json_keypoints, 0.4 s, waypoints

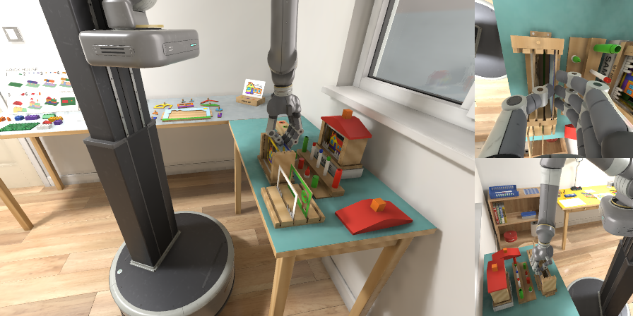R 458 179 130, 11 5 -99, 89 45 12, 0, tips 0 -11 175, 30 10 178, 0 10 178, -30 10 178. Base. Camera 515 -580 500, -26 82 -52, 95 30 0
{"arm": {"points": [445.7, 172.7, 249.2, 449.5, 174.7, 128.9, 467.2, 183.6, 131.3], "thumb": [0.0, -10.7, 175.3], "index": [30.3, 10.1, 177.6], "middle": [0.0, 10.1, 177.6], "ring": [-30.3, 10.1, 177.6]}, "base": [0.0, 0.0, 0.000]}

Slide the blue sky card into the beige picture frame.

{"arm": {"points": [445.8, 173.0, 251.7, 446.2, 173.1, 130.9, 470.9, 185.6, 134.3], "thumb": [0.0, -16.7, 176.0], "index": [30.3, 15.7, 177.8], "middle": [0.0, 15.7, 177.8], "ring": [-30.3, 15.7, 177.8]}, "base": [0.1, 0.0, 0.000]}
